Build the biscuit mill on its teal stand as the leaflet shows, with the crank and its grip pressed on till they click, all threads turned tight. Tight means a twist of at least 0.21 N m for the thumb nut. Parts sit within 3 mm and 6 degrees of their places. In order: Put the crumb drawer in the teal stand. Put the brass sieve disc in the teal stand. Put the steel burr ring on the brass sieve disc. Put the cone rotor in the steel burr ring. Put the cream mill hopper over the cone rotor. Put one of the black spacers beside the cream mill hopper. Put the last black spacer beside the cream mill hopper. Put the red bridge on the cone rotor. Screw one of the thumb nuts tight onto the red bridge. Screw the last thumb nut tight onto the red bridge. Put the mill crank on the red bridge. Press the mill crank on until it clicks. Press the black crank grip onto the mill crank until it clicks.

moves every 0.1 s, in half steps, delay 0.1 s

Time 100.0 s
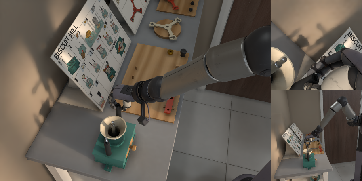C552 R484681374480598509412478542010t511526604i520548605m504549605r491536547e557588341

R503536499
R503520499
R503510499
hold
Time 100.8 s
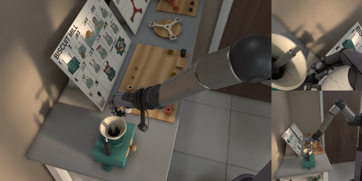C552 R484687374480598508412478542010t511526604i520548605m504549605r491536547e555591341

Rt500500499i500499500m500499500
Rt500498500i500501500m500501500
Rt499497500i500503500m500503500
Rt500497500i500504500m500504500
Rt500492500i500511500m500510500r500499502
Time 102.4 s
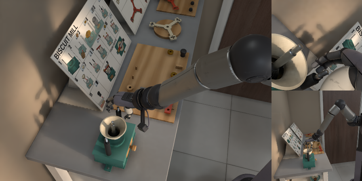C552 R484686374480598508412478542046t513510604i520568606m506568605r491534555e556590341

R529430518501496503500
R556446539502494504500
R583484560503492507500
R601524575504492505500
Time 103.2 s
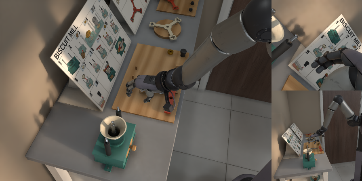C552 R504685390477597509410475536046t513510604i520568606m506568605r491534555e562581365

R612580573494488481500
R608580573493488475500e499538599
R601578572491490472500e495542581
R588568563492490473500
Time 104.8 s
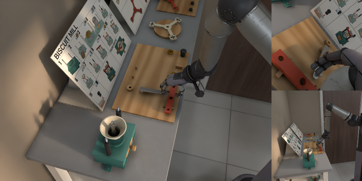C552 R533712410500600500404500527036t513515604i520564606m505564605r491534555e558597390

Ri500494500m500495500
R501508498t500504500i500494500m500495500
Rt500504500i500494500m500495500
Rt500504500i500494500m500495500
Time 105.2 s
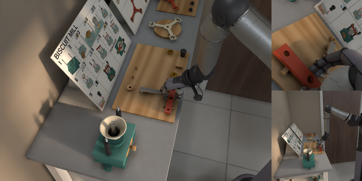C552 R533715410499600500404499527026t513519604i520557606m505558605r491534555e557600391

Rt500504500i500494500m500495500
Rt500499500i500499500m500494500
Rt500505499i499496499m500498499
Rt501512497i499494498m500496498r500501498
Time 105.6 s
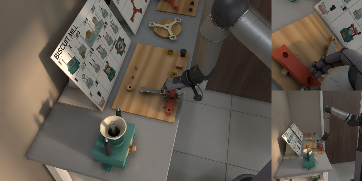C552 R533715410499600500404499527022t513519605i520553606m506553606r491534555e557600391

Rt502519495i499491497m499495497r500500497
Rt502519495m499493497
Rt502519495i499490497m499492497r500500498
Rr500500498
Rr500500498
R499494497r500500498
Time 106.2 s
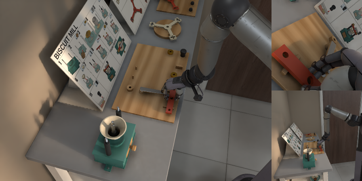C552 R533716410499600500404499527019t513521605i521553606m505553605r491534551e557600391

R496478492
R487458484r500501498
R470436467
R452418450
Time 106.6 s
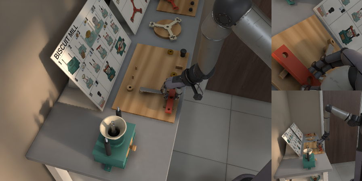C552 R531711408500600500404499527019t513521605i521553606m505553605r491535549e557595388

R435408433r500501498
R424402423
R419402417
R416404415
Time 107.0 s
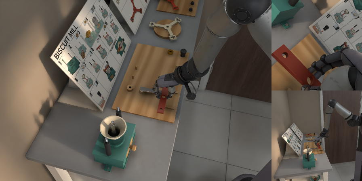C552 R520697398500600500404499527019t513522605i521553606m505553605r491536547e562584375

R415408412
R413410411
R410416408
R407420406
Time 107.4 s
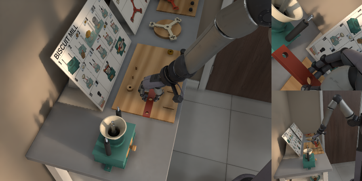C552 R507683385500600500404500527019t513522605i521553606m505553605r491536547e566577364

R404428404
R402438403
R401454404
R405474409
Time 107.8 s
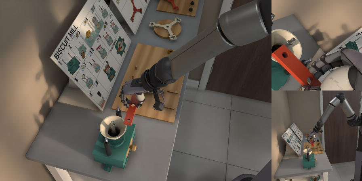C552 R491673371500600500404500527019t513522605i521553606m505553605r491536547e566577355

R420494425
R441510445
R466512464
R484508481r500501500
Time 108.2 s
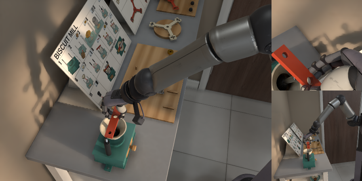C552 R480674361500600500404500527019t513522605i521553606m505553605r491536547e561582349

hold
Ri497489497
hold
hold
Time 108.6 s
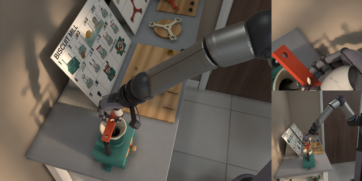C552 R480674360500600500404500527019t513521605i520553606m505553605r491536547e560583349

R503500499
R502500501501502503500
R502502501499504504500
R502502501500506507500
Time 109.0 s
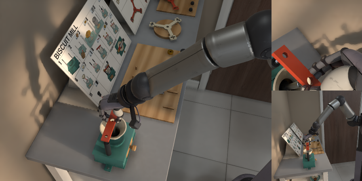C552 R479674360499600500404499527019t513521605i519553606m505553605r491536547e560583348

R502504501
R502508501499504504500
R503510499
R503512499
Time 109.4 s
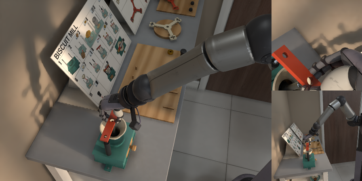C552 R479676360496600500405496530019t513521605i519553606m505553605r491536547e560584346

R503514499
R503514499
R503514499
R503512499
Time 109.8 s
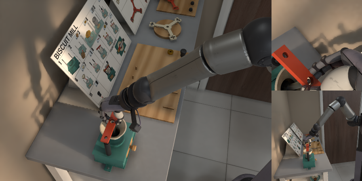C552 R479678360496600500405496530019t513521605i519553606m505553605r491536547e558585346

R503512499
R503514499
R503514499
R503514499t501518495i499489496
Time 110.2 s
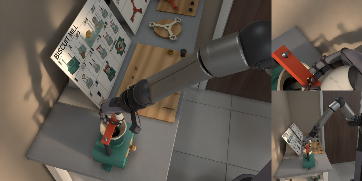C552 R479680360496600500405496530019t513521605i519553606m505553605r491536547e557586345

R501512498
R502514497
R503498499
R503496499
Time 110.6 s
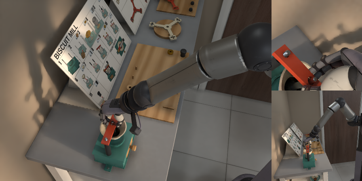C552 R479681360495600500405496530019t512521604i519552606m505553605r491536547e557587345

hold
hold
hold
hold
hold
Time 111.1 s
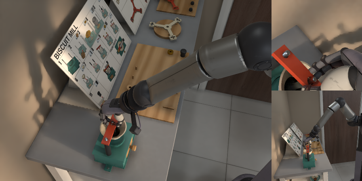C552 R479681360496600500405496530019t512521605i520552606m505553605r491536547e557587345

R501500498
R501504498
R501510498
R501512498
R501512498
R501498498
hold
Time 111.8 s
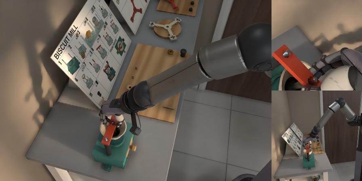C552 R479681360495600500405496530019t512521605i520552606m505553605r491536547e557587345

hold
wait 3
R503498499
hold
R501496498
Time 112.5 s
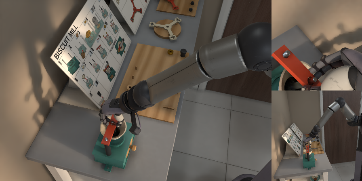C552 R479681360496600500405496530019t512521605i520552606m505553605r491536547e557587345

hold
R501498498
R501502498
R501506498
R501510498
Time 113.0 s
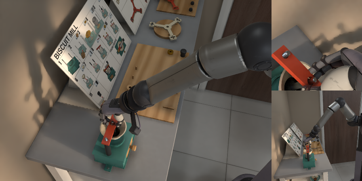C552 R479681360496600500405496530019t512521605i520552606m505553605r491536547e557587345

R501512498
hold
hold
hold
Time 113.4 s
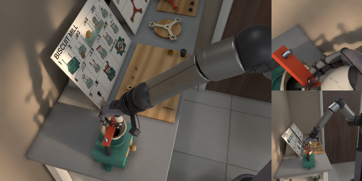C552 R479683360496600500405496530019t512521605i520552606m505553605r491536547e556588344

hold
hold
R503500499
R503502499
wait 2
Rt501513497i499493498m500495499
Rt500504499i500498499m500499499
Rt500499500i500501500m500501500
Rt500498500i500502500m500502500
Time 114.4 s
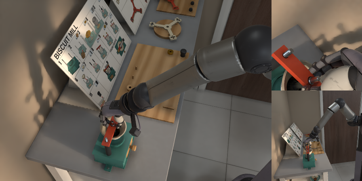C552 R479683360496600500405496530020t512521605i520553606m505554606r491536547e556588345

Rt500497500i500503500m500503500
Rt500496500i500505500m500505500
Rt501488500i500514500m500513500r500499504
Rt501490500i500514500m500513500
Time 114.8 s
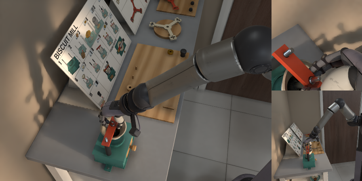C552 R479684360496600500405496530028t512517605i520557606m505558605r491536547e556588344

Rt501493500r500499504
Ri500504499r500499504
Rr500499504
hold
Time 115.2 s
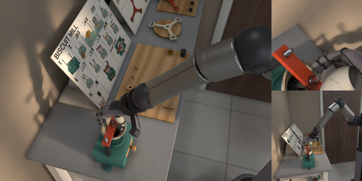C552 R479684360496600500405496530048t513508605i520569606m505570606r491535552e556588344

Rt500501500r500499502
hold
R503492499
R503472499
R507450505501502503500
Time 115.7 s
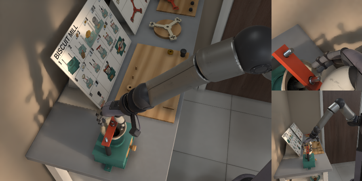C552 R479683360496600500405496530048t513509605i520569605m505570606r491534555e556588345

R523434526502508511500
R546434554504518519500
R568456584506526526500
R585482605507532529500
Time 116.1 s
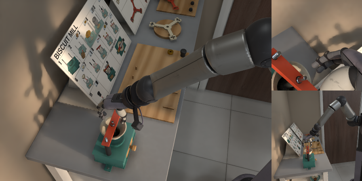C552 R482674365490600501407490535048t513509605i520569605m505570606r491534555e563582343

R592506617508534530500
R594522621508534527500
R594532621508534523500
R595540619507534517500
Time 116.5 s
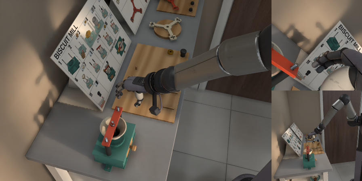C552 R495675383476597507417475549048t513509605i520569605m505570606r491534555e563583339

R593546618506536512500
R592550617505536506500e450544533
R590554616503536499500e450544551
R590556616497534493500e453540567
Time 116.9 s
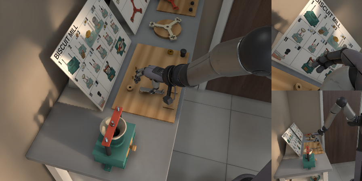C552 R509683401472595515429469563048t513509605i520569605m505570606r491534555e556589344

R588560615494534488500e461536587
R585562615489534485500e468532602
R584566614485536480500
R581568615480536476500
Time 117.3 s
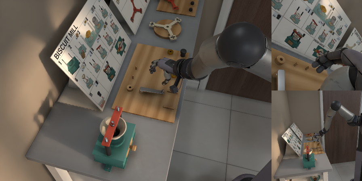C552 R522692419480597516440476576048t513509605i520569605m505570606r491534555e550594358

R578570608477534477500
R570570600477530477500
R558560582479526481500
R545546561483520486500
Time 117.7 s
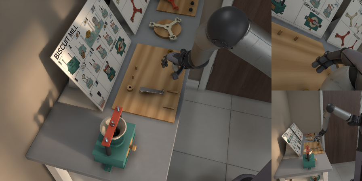C552 R534703436495600506452492588048t513509605i520569605m505570606r491534555e551598378

R528528537490512490500
hold
hold
R503500499
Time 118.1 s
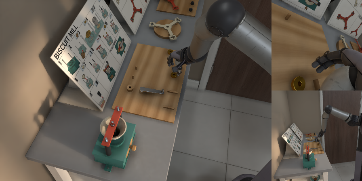C552 R539708442500600500458500591048t513509605i520569605m505570606r491534555e552600384

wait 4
R499496497
hold
hold
hold
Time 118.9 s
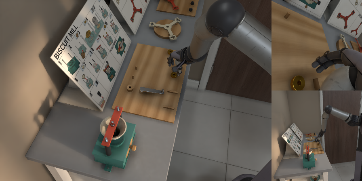C552 R539708442500600500458500591048t513509605i520569605m505570606r491534555e552600384

R499500497i500499500m500499500
R499516497t500505500i500495500m500495500
R499534497499502502500
R502546497i500495500m500495500
R501548498t500504500i500495500m500494500
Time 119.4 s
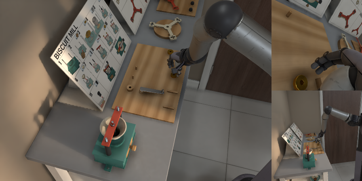C552 R538712442500600500459500591039t513513605i520565605m505565606r491534555e551603385

R501536498t500504500i500495500m500494500
R501520498t500504500i500495500m500494500
Rt500504500i500495500m500494500
Rt500505500i500496500m500494500
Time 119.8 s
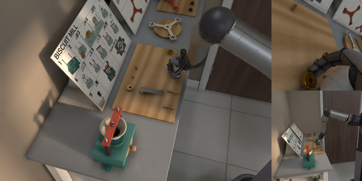C552 R538716442500600500459500591029t513517605i520559605m505558606r491534555e550607386

Rt500505500i500495500m500494500
Rt500505500i500495500m500494500
Rt500500499i500495500m500499499
Rt500504499i500499500m500497499
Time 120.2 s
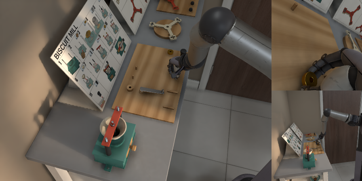C552 R538716442500600500459500591023t513519605i520554606m505554606r491534555e550607386

Rt500511498i499498499m500495498r500500499
Rt501517496i499496498m500492497r500500497
Rt501514497m500494498
Rt501512497m500493497
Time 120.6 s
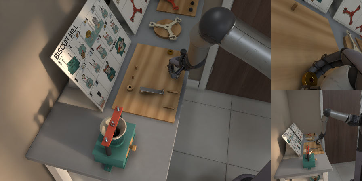C552 R538716442500600500459500591021t513521605i520555605m505554606r491534553e550608386

Rr500500498
Rr500500498
R499496497
R495480489500498500500t500512497r500500498
R490460476500496500500
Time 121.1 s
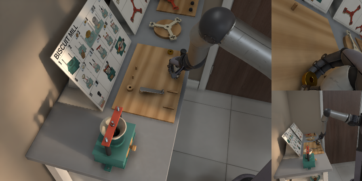C552 R538716442500600500459500591021t513521605i520555605m505554606r491534551e550607386

R477440450500490500500r500501498
R462426425500488500500
R449422401500484500500
R441420388500482500500r500501499
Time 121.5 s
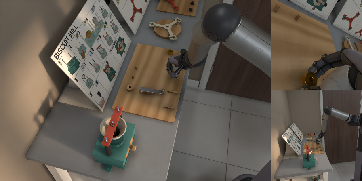C552 R534708434500600500455500589021t513521605i520555605m505554606r491535549e551598376

R437422383500482500500
R436424382500482500500
R434426378500482500500
R432430377500480500500
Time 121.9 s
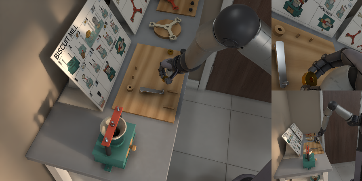C552 R525696417500600500447500585021t513521605i520555605m505554606r491535548e554589359

R432432377500480500500
R429434378500480500500
R426436378500482500500r500501499
R424438379500482500500t500513497
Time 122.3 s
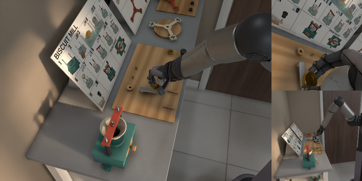C552 R514686398500600500438500579021t513521605i520555605m505554606r491535548e560583344

R422440378500482500500t500515496i499494499m500492497
R420444376500480500500t500517495i499493498m500491496
R417448377500480500500
R415452377500480500500
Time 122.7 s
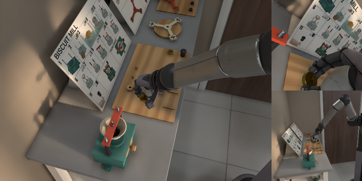C552 R501677380500600500431500572020t513521605i520554605m506554606r491536547e565582334

R413458376500482500500
R412466378500482500500
R415480380500482500500e482530477
R419494388500482500500e474536485
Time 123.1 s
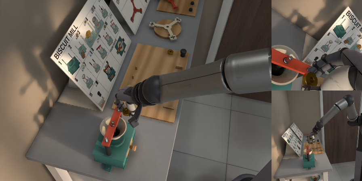C552 R487671361500600501424500565020t512522604i520554605m506554606r491536547e565586328

R435508408499486502500e470540487
R452518433499488502500e475538487
R472516459
Rt502514497i500495499m499492497
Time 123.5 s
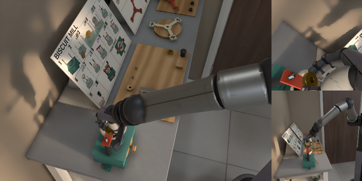C552 R477672347500600500419500559020t512522604i520554605m506554606r491536547e561592326

R497502491t501511497i500497499m499493497
hold
hold
Ri499496499
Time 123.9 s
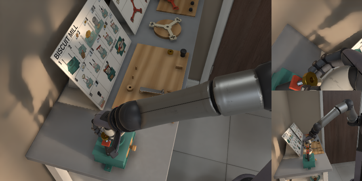C552 R476673346500600500419500558021t513521604i520554605m505554605r491536547e561592326

hold
hold
R504496501
R506496502
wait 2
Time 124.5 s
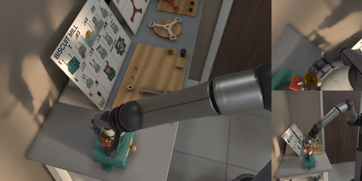C552 R476673346500600500419500558021t513521604i520554605m505554605r491536547e561592326

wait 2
R501498498
R499500497503500499500
R499504497
R499508497
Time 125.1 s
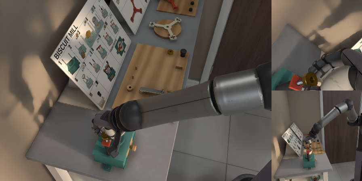C552 R476674346500600501419500558021t513521604i520554605m505554605r491536547e561593326

R501512498503500499500
R501512498
R503512499
R503512499
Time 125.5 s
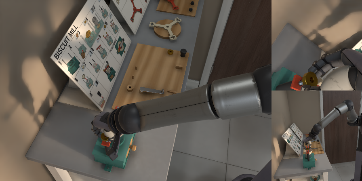C552 R476676346500600502419499558021t513521604i520554605m505554605r491536547e560594325

R503512499
R504514498
R504512498
hold
